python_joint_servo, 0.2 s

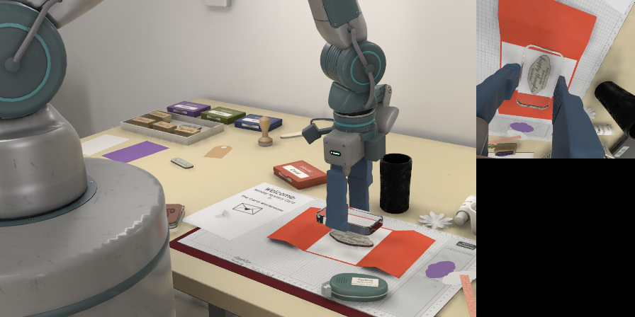R joints 67 46 113 8 17 59, 244 -469 47, 7 -6 -100, 73 -68 9, 54. Torso joints 198. Camera -735 -215 511, 94 -6 -35, -8 -100 -5
arm.servo_j([1.162, 0.795, 1.972, 0.134, 0.291, 1.037])
arm.gripper.move(0.054)
torso.move(0.198)

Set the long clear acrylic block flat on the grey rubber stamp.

arm.servo_j([1.161, 0.800, 1.971, 0.129, 0.285, 1.042])
arm.gripper.move(0.044)
